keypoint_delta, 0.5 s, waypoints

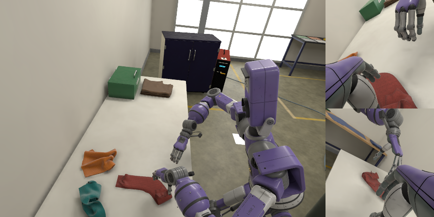R 171 909 855, -16 94 -30, -44 -34 -83, 36, tips 15 21 124, 21 72 125, 4 72 125, -13 72 122. L 86 893 666, 0 100 0, 51 0 -86, 89, tips 15 5 124, 21 -99 125, 4 -99 125, -12 -100 122. Base. Camera 991, 5 54 84, 100 -9 0

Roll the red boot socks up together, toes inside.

R499500500503501504500498496t500500500i499500500m500500500 L515510475478500536522500464t500479500i500521500m500523500r500522500 B500500500
